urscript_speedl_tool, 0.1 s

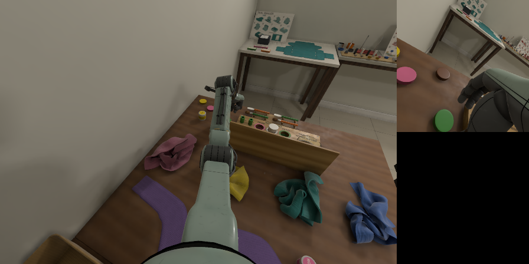R 174 591 763, 1 100 -1, 63 0 78, 57, tips 20 18 148, 31 94 150, 8 94 150, -13 49 79. Base. Head 0 44. Camera 666, 0 70 72, 100 0 0

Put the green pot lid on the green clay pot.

speedl(in_tool([0.016, 0.015, 0.074, 0.00, 0.00, 0.00]), a=5)
rq_move(129)
set_thumb([0.000, 0.000, 0.000])
set_index([0.000, 0.000, 0.000])
set_middle([0.000, 0.000, 0.000])
set_ring([0.000, 0.000, 0.000])
set_base([0.000, 0.000, 0.00])
set_head([0.00, 0.00])
